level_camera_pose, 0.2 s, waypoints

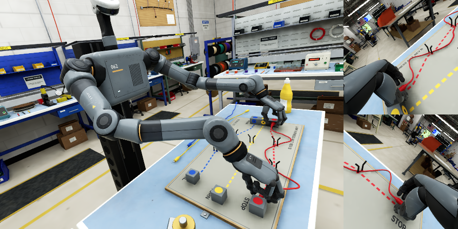R 189 411 381, 2 100 4, 84 0 -54, 23, tips 17 29 123, 25 68 124, 6 68 125, -13 42 60. L 435 412 782, -3 100 -4, -68 1 73, 25, tips 16 -25 123, 25 -66 124, 6 -67 125, -13 -42 60. Base. Camera 454, -5 35 94, 99 16 0
R547603345502600504584500446023t500500500i500500500m500500500r500500500 L609603445497600496432501573025t500500500i500500500m500500500r500500500 B500500500

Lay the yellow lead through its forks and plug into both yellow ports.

R547603345502600504584500446027t500496500i500501500m500501500r500498506 L609603445497600496432501573028t500501501i500496500m500497500r500502505
